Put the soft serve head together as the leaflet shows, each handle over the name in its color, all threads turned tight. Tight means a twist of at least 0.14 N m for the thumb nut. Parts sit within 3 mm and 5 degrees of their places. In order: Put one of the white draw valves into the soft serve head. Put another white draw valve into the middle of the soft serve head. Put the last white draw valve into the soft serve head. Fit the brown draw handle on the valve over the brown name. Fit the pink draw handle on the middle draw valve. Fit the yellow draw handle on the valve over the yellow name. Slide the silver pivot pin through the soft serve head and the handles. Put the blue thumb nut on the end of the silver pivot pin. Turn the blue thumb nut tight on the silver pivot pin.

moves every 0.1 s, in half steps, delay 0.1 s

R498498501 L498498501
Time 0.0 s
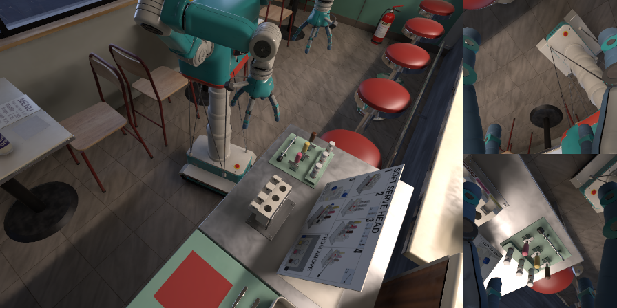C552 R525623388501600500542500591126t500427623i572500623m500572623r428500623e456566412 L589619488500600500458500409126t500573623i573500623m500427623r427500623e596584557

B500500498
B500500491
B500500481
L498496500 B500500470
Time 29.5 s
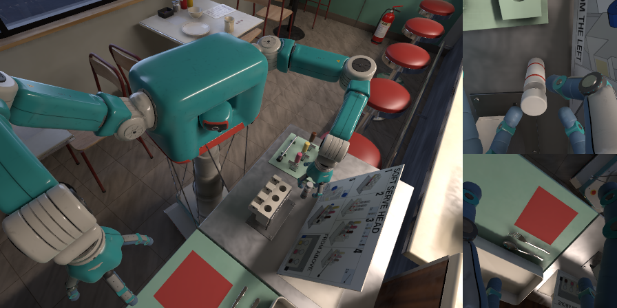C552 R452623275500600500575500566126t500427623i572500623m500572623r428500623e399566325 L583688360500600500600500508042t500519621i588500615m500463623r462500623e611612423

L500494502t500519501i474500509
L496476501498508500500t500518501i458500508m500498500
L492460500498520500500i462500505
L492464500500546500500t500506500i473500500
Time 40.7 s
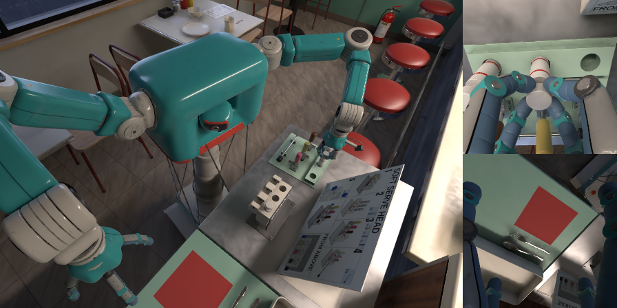C552 R452623275500600500575500566126t500427623i572500623m500572623r428500623e399565325 L604684395500600500511500401018t500514622i514500622m500483623r483500622e618606462

L461440474500498500500e496468474
L431440448
L412442433t500483490i478500487m500526484r525500485
L406444429t500481488i476500484m500528481r527500482
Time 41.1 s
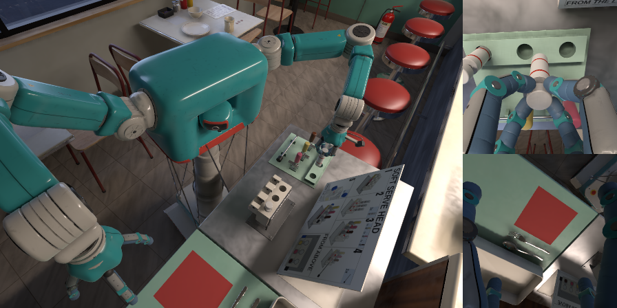C552 R452623275500600500575500566126t500427623i572500623m500572623r428500623e399566325 L594672388500600500512500401018t500514623i515500622m500483623r483500622e617601451

L406446431t500479487i474500483m500531479r529500480
L404446429
L406452423t500480487e458474395
L407460419
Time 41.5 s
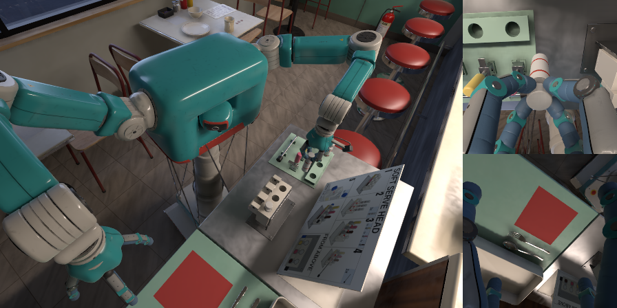C552 R452623275500600500575500566126t500427623i572500623m500572623r428500623e399566325 L574661372500600500512500401017t500514622i514500622m500483623r483500622e611596429

L415474419
L425486422
L439494429t500486492i482500490m499524486r522500487
L449496438i483500491m499523487r522500488
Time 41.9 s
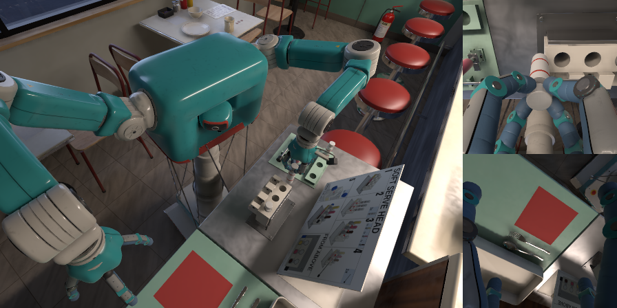C552 R452623275500600500575500566126t500427623i572500623m500572623r428500623e399566325 L557657354500600500512500401017t500514622i514500622m500483623r483500622e598595409

L459498449498498500500m499523486
L466498461m499523486
L478498474
L487498485
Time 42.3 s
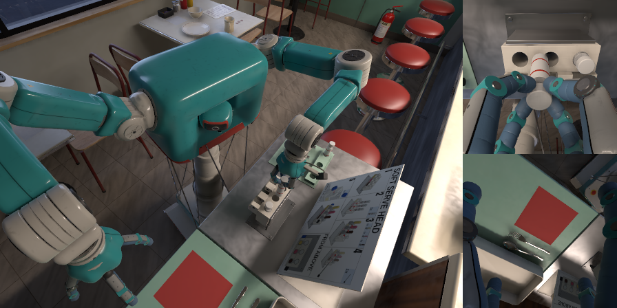C552 R452623275500600500575500566126t500427623i572500623m500572623r428500623e399566325 L549657344501600500513500401018t500514622i515500622m500483623r483500623e591596401

L493498494
hold
hold
hold
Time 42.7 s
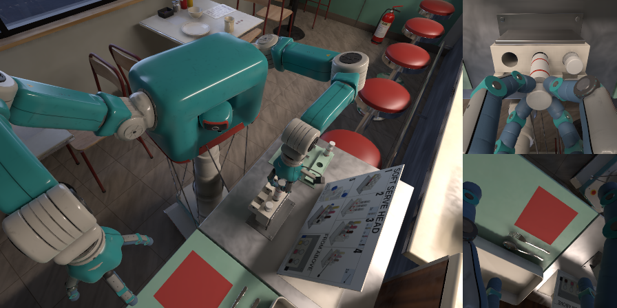C552 R452623275500600500575500566126t500427623i572500623m500572623r428500623e399566325 L548657342501600500513500401018t500514622i515500622m500483623r483500623e590596400

L500502500503500503500
L500508498505500503500
L500512498
L500514500
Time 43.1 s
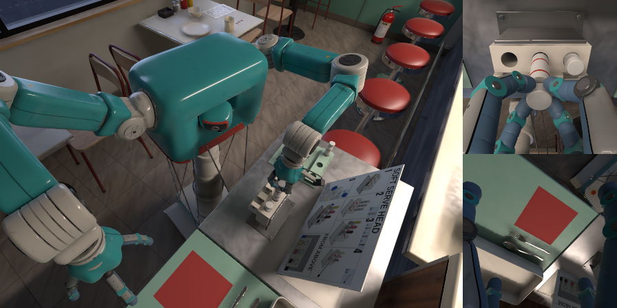C552 R452623275500600500575500566126t500427623i572500623m500572623r428500623e399566325 L548659342499600502513502401018t500514622i515500622m500483623r483500623e590598399

L500518502i483499490m499523486r522499487
L500526502i482499490m499524485r523499486
L500538502t500483490i479499487m499527482r526499483
L501550502t500480488i476499485m499530480r529499481
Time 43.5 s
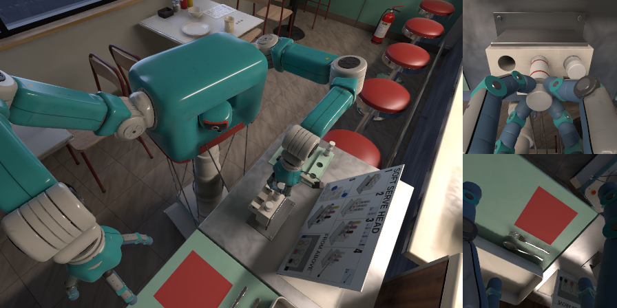C552 R452623275501600500575500566126t500427623i572500623m500572623r428500623e399565325 L548662342499600501513502401017t500514622i514500622m500483622r484500622e590600399

L501558502t500479486i473499482m499532477r531499478
L501558502t500478486i473499482m499533477r531499478
L501554502i473499482m499532477r531499478
L501548504i473499481m499533476r532499477
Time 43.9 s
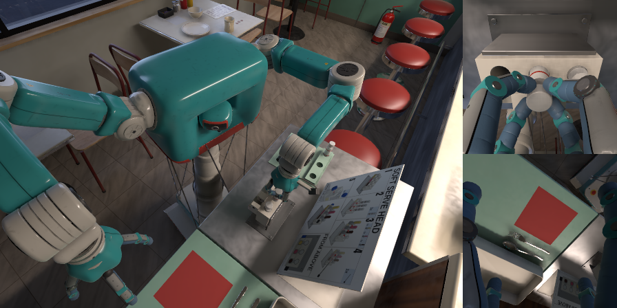C552 R452623275500600500575500566126t500427623i572500623m500572623r428500623e399566325 L548671342499600502513502401017t500513622i514500621m500483622r484500622e590605398

L501544502i473499481m499533476r532499477
L501540502i473499482m499533477r532499477
L501530502i473499482m499533476r532499477
Lt500478485i471500478m500533477
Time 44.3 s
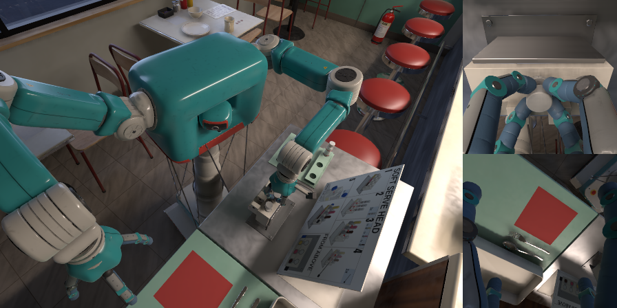C552 R451623276501600500575500566126t500427623i572500623m500572623r428500623e399566325 L548676342499600501513501401017t500513622i514500621m500483622r484500622e590607398

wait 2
L501510502t500488493i484500491m500519490r518500490
L500498500t500500501i500500501m500501500r501500500
L500498500t500502500i501500500m500499500r499500500
L500494500t500503500i502500500m500498500r498500500
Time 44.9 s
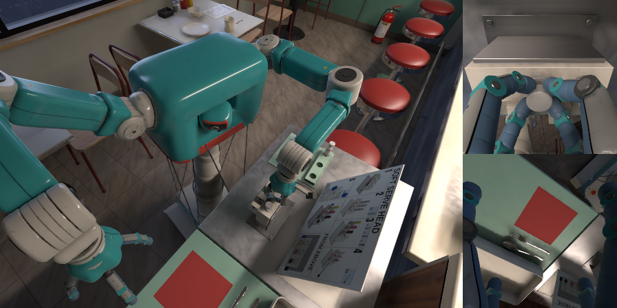C552 R452623275500600500575500566126t500427623i572500623m500572623r428500623e399566325 L548675342499600502513502401020t500514623i515500622m500481623r482500622e590607398

L501472502t500503499i503500499m500498499r497500499
L506450508t500509500i508500500m500493500r493500500
L532454539t500517501i518500501m500484500r482500500
L560472573t500521501i521500502m500481501r481500501
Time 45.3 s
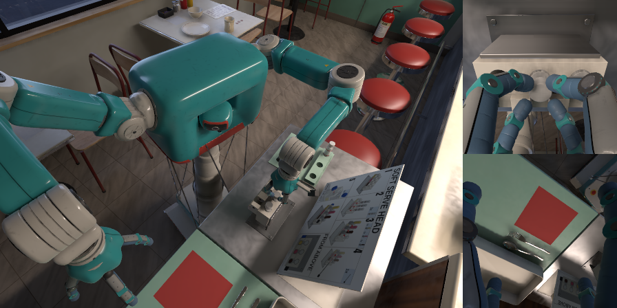C552 R452623275500600500575500566126t500427623i572500623m500572623r428500623e399566325 L549669343499600502512502401030t500521622i520500621m500477622r478500622e593603401

L583492591
L590506594500500500500e574492601
L590512592i505500500e563492604
L590512592499500498500
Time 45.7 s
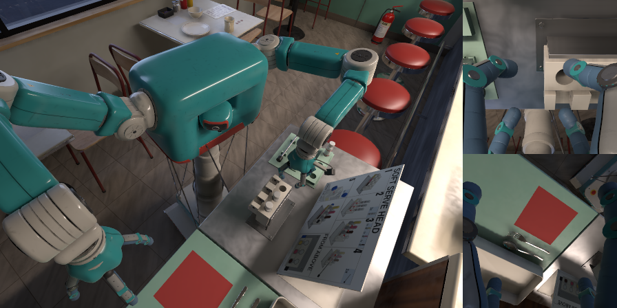C552 R452623275500600500575500566126t500427623i572500623m500572623r428500623e399566325 L567668362499600502513502401064t500539623i538500623m500461623r461500623e609600422

L590512592
L592514593500502500500
L592514593500502500500
L589512590
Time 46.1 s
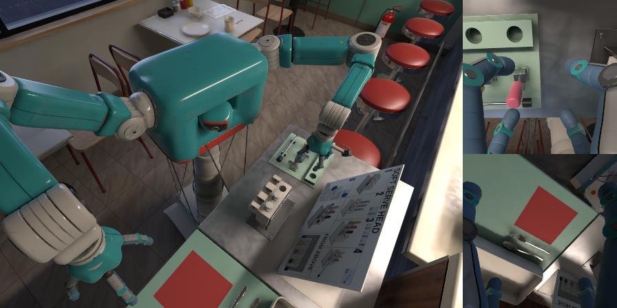C552 R452623275500600500575500566126t500427623i572500623m500572623r428500623e399566325 L586672382499600501512501401065t500539623i540500623m500460623r460500623e617601448

L584512587
L577512579499500498500e496494598
L568512568
L558510558
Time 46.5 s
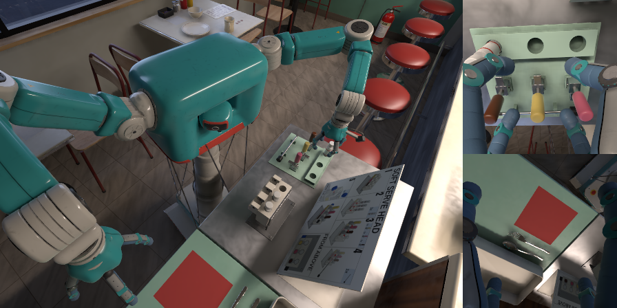C552 R452623275500600500575500566126t500427623i572500623m500572623r428500623e399565325 L604675400500600500512500401065t500539623i540500623m500460623r460500623e617600469

L546510546
L536508536
L525506525
L515504516
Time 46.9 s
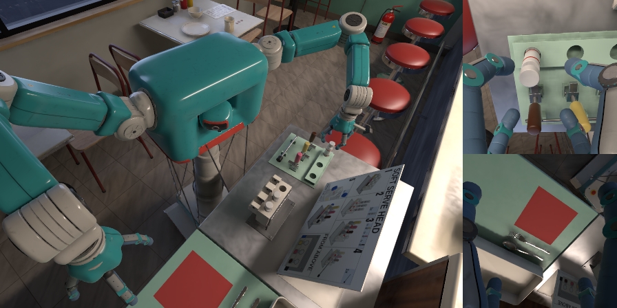C552 R452623275500600500575500566126t500427623i572500623m500572623r428500623e399565325 L613677409501600500512500401065t500539623i540500623m500460623r460500623e615601478

hold
L501498502
hold
hold
L498498501500502500500
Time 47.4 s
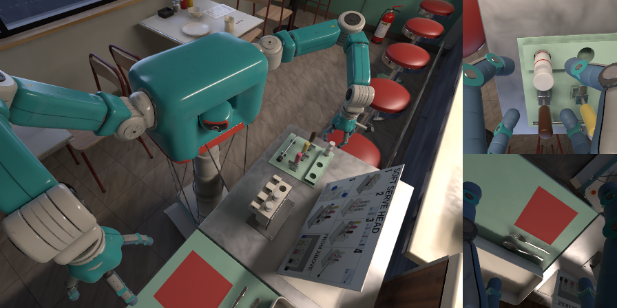C552 R452623275500600500575500566126t500427623i572500623m500572623r428500623e399565325 L615678410501600500512500401065t500539623i540500623m500460623r460500623e615601479

hold
L500498502500500500500
L500500500t500496500i496500500m500504500r504500500
L499512498t500488500i488500500m500512500r512500500
L497524495501500502500t500488500
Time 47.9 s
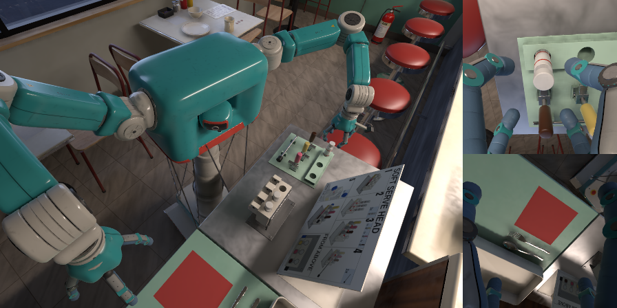C552 R452623275500600500575500566126t500427623i572500623m500572623r428500623e399565325 L615678410501600500511500401063t500538623i538500623m500462623r462500623e615601478

L497528497t500488500i488500500m500512500r512500500
L498524500t500488500i488500500m500512500r512500500
L500516500t500488500i488500500m500512500r512500500
L498508500t500489500i488500500m500512500r512500500
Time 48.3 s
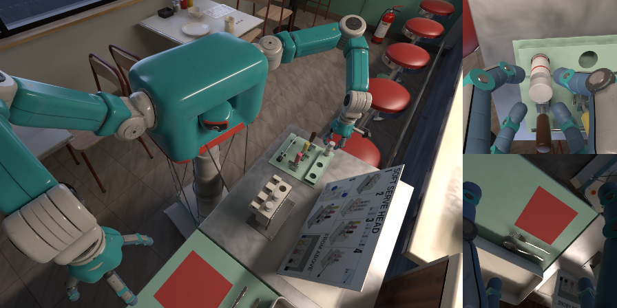C552 R452623275500600500575500566126t500427623i572500623m500572623r428500623e399565325 L614684410500600501511501401033t500522623i524500623m500476623r476500623e616604476

Lt500496499i493500498m500507498r507500498
Lt500487493i480500490m500520490r520500490
Lt500478485i470500478m500532477r531500478
Lt500476484i469500477m500533476r533500476
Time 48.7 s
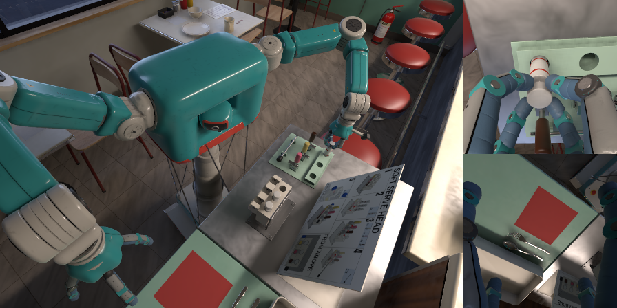C552 R452623275500600500575500566126t500427623i572500623m500572623r428500623e399565325 L614685410500600501511501401019t500515622i515500622m500483623r483500623e616604476

Lt500483489i477500485m500526483r526500483
L500494502t500483490
L498472500m500527483
L490448491i477500485m500528482r527500482
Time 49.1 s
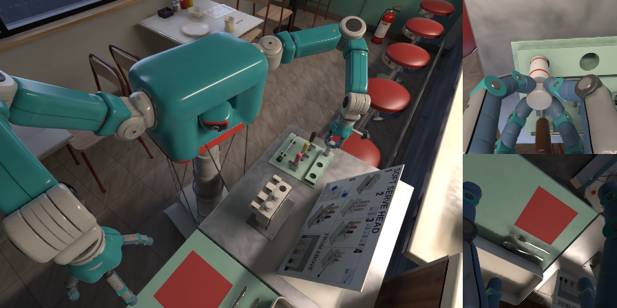C552 R452623275500600500575500566126t500427623i572500623m500572623r428500623e399565325 L614684410500600501511501401017t500514622i514500621m500483622r484500622e616603476

L459442465e501476471
L427450439
L411454420t500480487i473500482m500531478r530500479
L405456417500498500500t500478485i471500479m500534475r533500475
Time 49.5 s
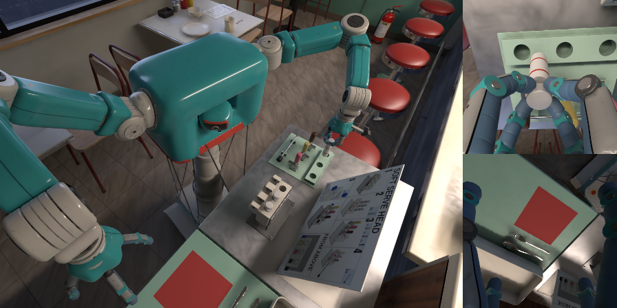C552 R452623275500600500575500566126t500427623i572500623m500572623r428500623e399566325 L604673400500600500511500401017t500514622i514500621m500483622r484500622e617600465

L405456417t500476483i468500475m500536471r535500471
L403456416
L403456416e477476385
L403456416t500481488i474500483m499531479r529500480
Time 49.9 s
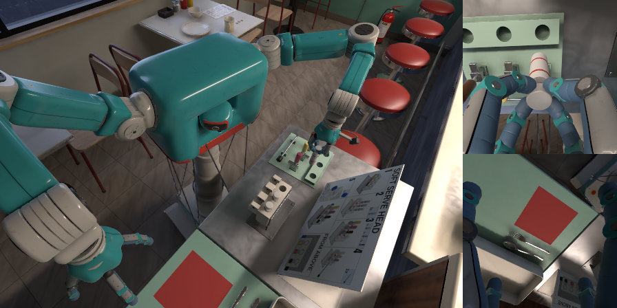C552 R452623275500600500575500566126t500427623i572500623m500572623r428500623e399566325 L584664382500600500512500401017t500514621i514500621m500483622r484500622e615596441

L411462418t500483490i477500486m499528482r527500483
L418470422498498500500
L431482429t500482489i475500484m499530480r529500481
L441490438t500479486i472500480m499533476r532500477
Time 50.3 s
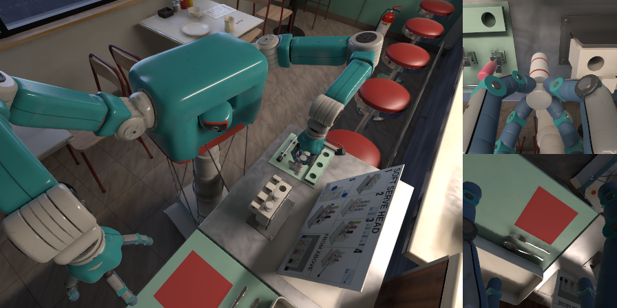C552 R452623275500600500575500566126t500427623i572500623m500572623r428500623e399566325 L565657364500600500513500401017t500514622i514500622m500483622r484500622e605594420

L455494448500500500500t500483490i477500486m499528482r527500483
L465496458m499528482
L476498471m499528482
L485498484m499528482
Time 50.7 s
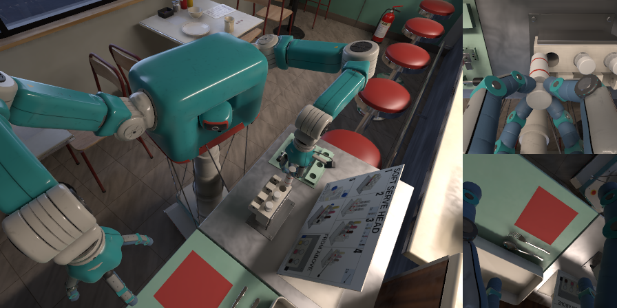C552 R452623275500600500575500566126t500427623i572500623m500572623r428500623e399566325 L556657353500600500513500401017t500514622i514500622m500483622r484500622e598594410

L493498494
hold
hold
L498506500i478500486m499527482r526500483
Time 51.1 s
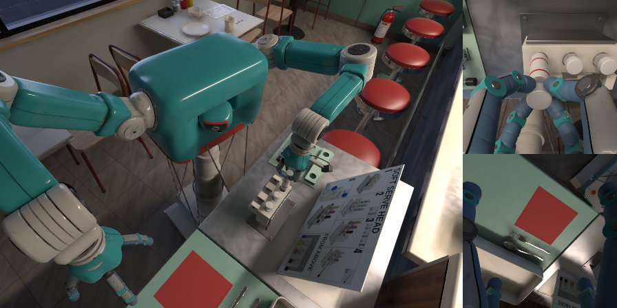C552 R452623275500600500575500566126t500427623i572500623m500572623r428500623e399566325 L555657352500600500513500401017t500514622i515500622m500483622r484500622e598594409

L498516500m499527482
L500520502m499527482
L500520502m499528482
L501536502t500481488i475499483m499531478r530500479
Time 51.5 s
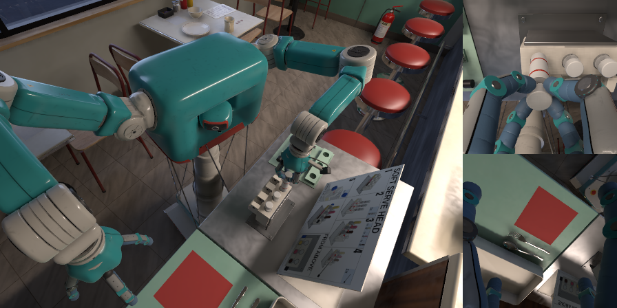C552 R452623275501600500575500566126t500427623i572500623m500572623r428500623e399565325 L554659352500600499513499401017t500514622i514500621m500483622r484500622e598596408

L504554501t500478485i470500477m500533475r533500475
L506572501t500476483i468500475m500536472r536500472
L508582500i470500477
L504500499502500500500t500481486i476500480m500532477r532500475
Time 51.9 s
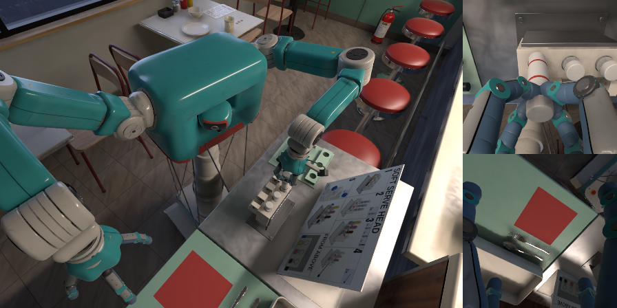C552 R452623275500600500575500566126t500427623i572500623m500572623r428500623e399566325 L555663351500600498513498401008t500509618i506500617m500488618r487500619e598598408

Lt500481487m500530479r531500477
hold
hold
hold
L502492500499500504500
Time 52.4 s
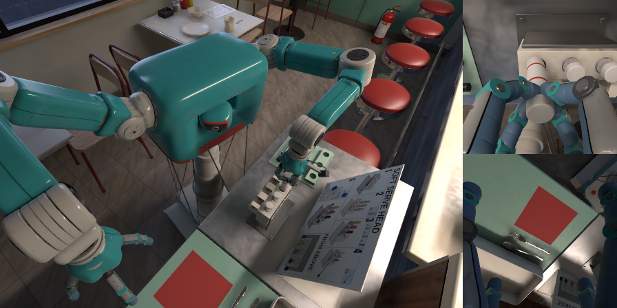C552 R452623275500600500575500566126t500427623i572500623m500572623r428500623e399566325 L555663351500600499513499401007t500509619i507500617m500488618r488500619e598598408

L502486500498500508500
L504488499498500510500t500483489i478500483m500527483r528500481
L504494499499500512500t500488493i484500490m500520490r521500488
Li484500489
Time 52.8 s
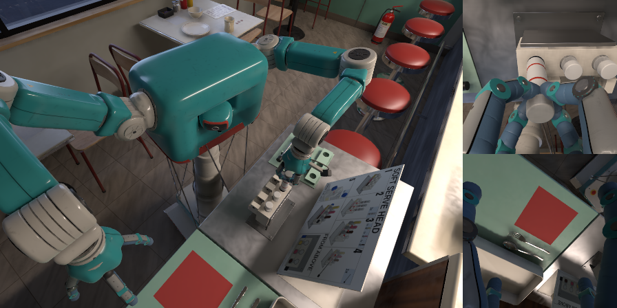C552 R452623275500600500575500566126t500427623i572500623m500572623r428500623e399566325 L555661351494600498513499401007t500509619i507500618m500488618r488500619e600599410

L500496500499500504500t500488492
hold
hold
L500498502
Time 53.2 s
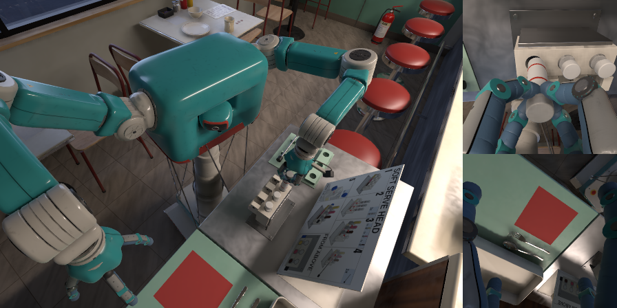C552 R452623275500600500575500566126t500427623i572500623m500572623r428500623e399566325 L555661351491600498513499401007t500509619i507500618m500488618r488500619e601599411

L500498502r520500489
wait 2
L499498504501500496500
L499498506499500494500
L497500505
L497502503500498498500
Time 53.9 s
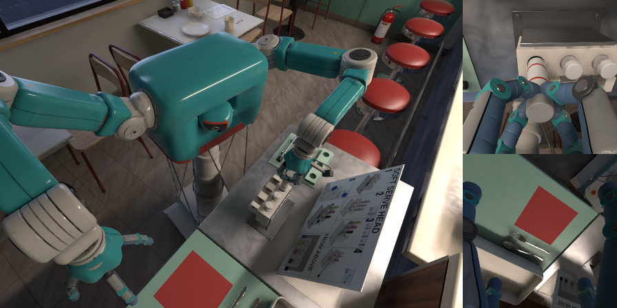C552 R452623275500600500575500566126t500427623i572500623m500572623r428500623e399566325 L555661351494600498513499401007t500509619i507500618m500488618r488500619e600599410

L500508502t500489493i484500489m501519490
L500512500500500500500
L500514502
L500514502t500487492i483500487m501521489r521500488
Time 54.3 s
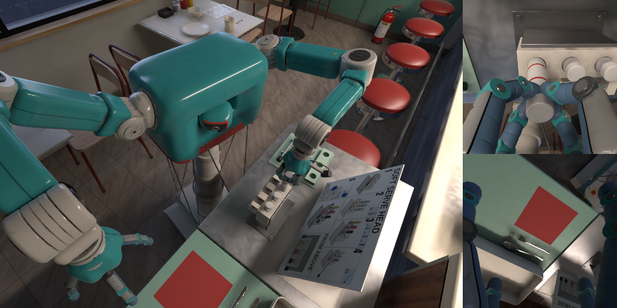C552 R452623275500600500575500566126t500427623i572500623m500572623r428500623e399566325 L555663351494600498513499401007t500509619i507500618m500488618r488500619e600600410

L500512502t500485490i480500484m501524486r524500485
Lt500483488i477500481m501526483r527500482
Lt500482486i476500479m501528481r528500480
Lm501528481
Lm501528481
hold
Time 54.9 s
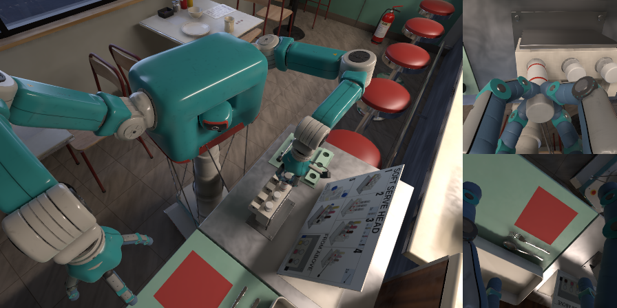C552 R452623275500600500575500566126t500427623i572500623m500572623r428500623e399566325 L555664351494600498513499401007t500509619i507500618m500488618r488500619e600600410

L501510502t500481485i475500478m501529480r529500479
L501522502m501529480
L501538504500500498500m501529480
L501552504m501529480r530500479
L501556504501500496500t500480485i475500477m501529480
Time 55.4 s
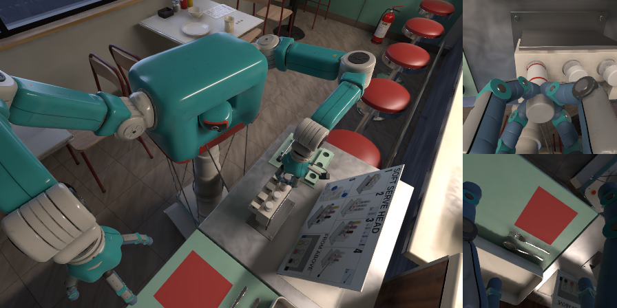C552 R452623275501600500575500566126t500427623i572500623m500572623r428500623e399566325 L555668351494600497513498401007t500509619i507500618m500488618r488500619e601603409

L501556506
L501556506
L501552506
L502546507
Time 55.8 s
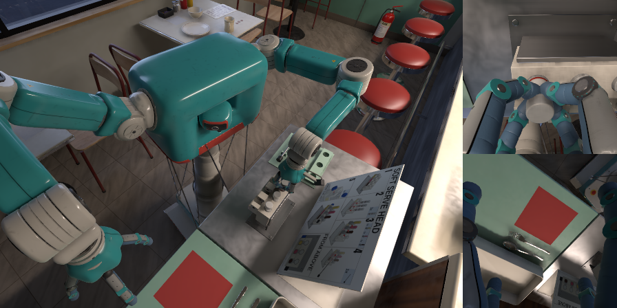C552 R452623275500600500575500566126t500427623i572500623m500572623r428500623e399566325 L555677352496600497513498401007t500509619i507500618m500488618r488500619e600608408

L501542506t500481486i476500479m500530479r530500477
L500550508502500499500
L503500497500500500500
hold
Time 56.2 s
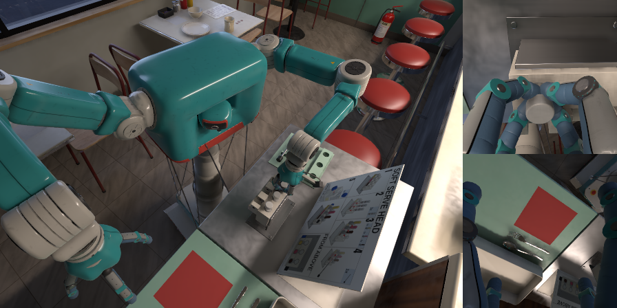C552 R451623276501600500575500566126t500427623i572500623m500572623r428500623e399566325 L555679352496600495514496401007t500509618i506500617m500488617r489500618e601608408

hold
hold
hold
Lt500482487i476500481m500528481r528500480
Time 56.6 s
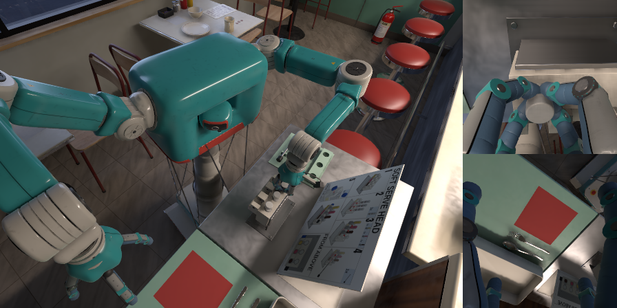C552 R452623275501600500575500566126t500427623i572500623m500572623r428500623e399566325 L555678351496600496513497401007t500508619i507500617m500488617r489500618e600608408

Lt500491495i487500492m500515493r515500492
Lt500501500i499500500m500501500r501500500
Lt500502500i501500500m500499500r499500500
Lt500503500i503500500m500498500r498500500
Lt500504500i504500501m500497501r497500501
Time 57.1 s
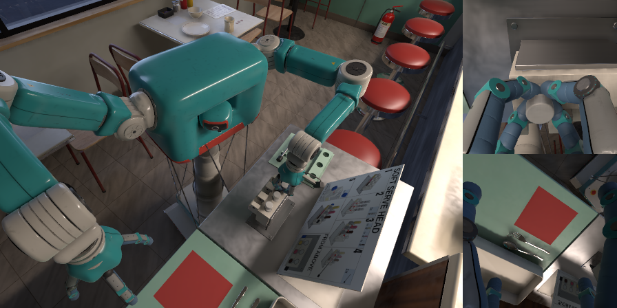C552 R452623275500600500575500566126t500427623i572500623m500572623r428500623e399566325 L555679351496600496513497401010t500511619i507500617m500487617r487500618e601608408

Lt500512502i515500504m500488504r489500503
Lt500523503i530500505m500473506r474500505
Lt500523503i539500505m500464506r466500505
Li535500504m500461505
